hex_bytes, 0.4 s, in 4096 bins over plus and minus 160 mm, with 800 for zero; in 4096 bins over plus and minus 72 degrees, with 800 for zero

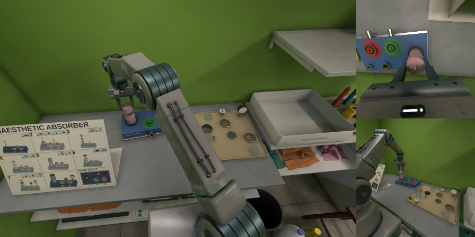R -255 557 603, 0 100 -1, -97 0 -23, 47. Base. Camera 723, 0 73 68, 100 0 0

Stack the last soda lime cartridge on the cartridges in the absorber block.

8028058A88017F8800AAB800800800
